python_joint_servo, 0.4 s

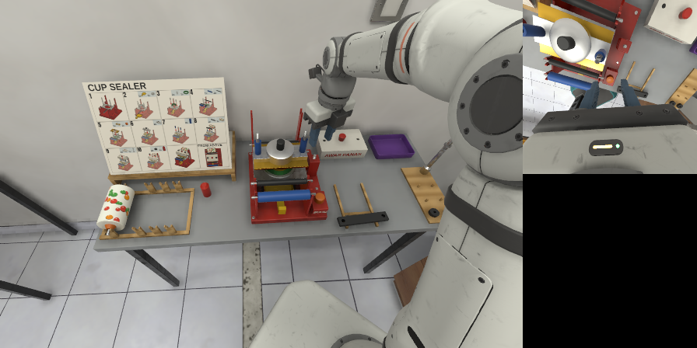R joints -41 20 99 1 60 -23, 451 338 272, 0 1 -100, 90 -45 0, 40. Torso joints 463. Base. Head 36 53. Camera -17 194 736, 48 35 -80, 59 -81 0
arm.servo_j([-0.709, 0.354, 1.732, 0.011, 1.045, -0.405])
arm.gripper.move(0.040)
torso.move(0.463)
base.move(0.000, 0.000, 0.000)
head.move(0.633, 0.933)

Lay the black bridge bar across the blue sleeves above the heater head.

arm.servo_j([-0.627, 0.346, 1.893, 0.009, 0.895, -0.792])
